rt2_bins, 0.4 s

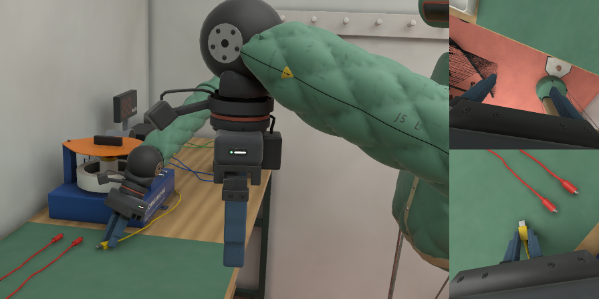R 871 22 15, 35 36 -86, 72 -70 0, 16. L 561 629 331, 0 0 -100, 0 -100 0, 110. Base. Camera 556 1166 572, 4 -96 -26, -100 -5 3

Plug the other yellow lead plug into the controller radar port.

0 122 124 152 127 129 126 255 128 128 128 128 128 128 0 128 128 128
